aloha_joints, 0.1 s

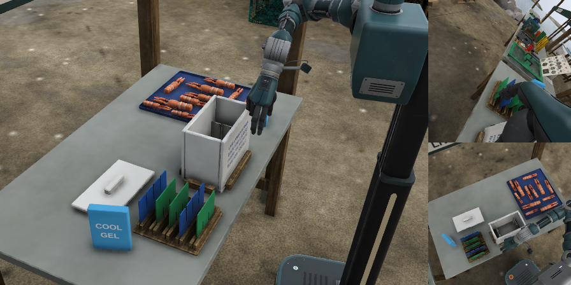R joints 68 51 -94 135 58 -49 11, 329 0 285, 0 0 -100, 22 97 0, 96, tips 15 -12 123, 24 105 124, 6 106 125, -10 40 66, -21 39 59. Torso joints 832. Base. Camera 261 1224 1063, 14 -80 -58, -98 -21 4
[1.192, 0.894, -1.642, 2.356, 1.020, -0.849, 0.192, 1.00, 0.015, -0.012, 0.123, 0.024, 0.105, 0.124, 0.006, 0.106, 0.125, -0.010, 0.040, 0.066, -0.021, 0.039, 0.059, 0.832, 0.000, 0.000, 0.000]

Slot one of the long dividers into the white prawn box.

[1.195, 0.904, -1.643, 2.348, 1.035, -0.838, 0.173, 1.00, 0.015, -0.012, 0.123, 0.024, 0.106, 0.124, 0.005, 0.106, 0.125, -0.010, 0.041, 0.066, -0.021, 0.039, 0.059, 0.832, -0.021, 0.009, 0.067]
